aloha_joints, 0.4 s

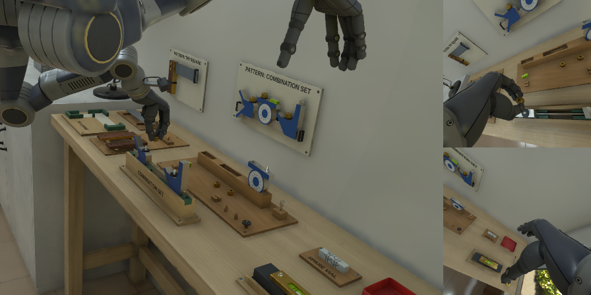R joints -27 106 55 109 -79 -113 -77, 411 -321 442, 0 0 -100, 100 0 0, 96, tips 15 -12 123, 21 106 124, 4 106 125, -13 107 122, -28 104 102. L joints 69 30 -91 119 1 -94 53, 433 219 129, 1 -1 -100, -91 -41 0, 11, tips 15 -35 124, 23 -61 125, 6 -60 125, -10 -43 56, -22 -42 51. Torso joints 693. Base. Camera -96 -798 534, 56 75 -34, 82 -56 12
[1.205, 0.518, -1.581, 2.085, 0.022, -1.633, 0.924, 0.12, 0.015, -0.035, 0.124, 0.023, -0.061, 0.125, 0.006, -0.060, 0.125, -0.010, -0.043, 0.056, -0.022, -0.042, 0.051, -0.472, 1.858, 0.954, 1.903, -1.385, -1.965, -1.345, 1.00, 0.015, -0.012, 0.123, 0.021, 0.106, 0.124, 0.004, 0.106, 0.125, -0.013, 0.107, 0.122, -0.028, 0.104, 0.102, 0.693, 0.000, 0.000, 0.000]

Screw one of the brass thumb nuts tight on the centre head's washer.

[1.091, 0.461, -1.521, 2.115, -0.135, -1.869, 1.126, 0.00, 0.015, -0.041, 0.122, 0.023, -0.058, 0.124, 0.006, -0.057, 0.124, -0.010, -0.043, 0.056, -0.021, -0.041, 0.051, -0.472, 1.859, 0.953, 1.902, -1.385, -1.965, -1.344, 1.00, 0.015, -0.012, 0.123, 0.021, 0.106, 0.124, 0.004, 0.106, 0.125, -0.013, 0.107, 0.122, -0.028, 0.104, 0.102, 0.692, 0.000, 0.000, 0.000]
